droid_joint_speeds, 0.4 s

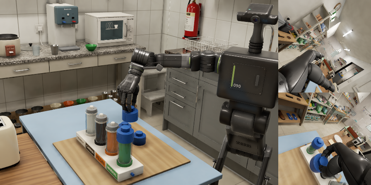R joints 84 64 -66 95 72 -74 26, 539 -367 1079, -1 0 -100, 100 5 -1, 28, tips 14 24 124, 24 67 126, 7 68 125, -10 42 57, -22 42 51. L joints 28 31 7 116 71 -47 74, 517 218 1236, 31 -94 16, -94 -33 -5, 96, tips 15 12 123, 21 -106 124, 4 -106 125, -13 -107 122, -28 -104 102. Torso joints 318. Base. Camera 1593 293 1610, -81 -47 -35, -52 85 4

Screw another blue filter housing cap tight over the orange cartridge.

[0.12, -0.38, 0.10, -0.99, 0.25, 0.03, -1.00, 0.86, 0.000, 0.000, 0.000, 0.000, 0.000, 0.000, 0.000, 0.000, 0.000, 0.000, 0.000, 0.000, 0.000, 0.000, 0.000, 0.00, 0.00, 0.00, 0.00, 0.00, 0.00, 0.00, 0.00, 0.000, 0.000, 0.000, 0.000, 0.000, 0.000, 0.000, 0.000, 0.000, 0.000, 0.000, 0.000, 0.000, 0.000, 0.000, 0.000, 0.000, 0.000, 0.000]
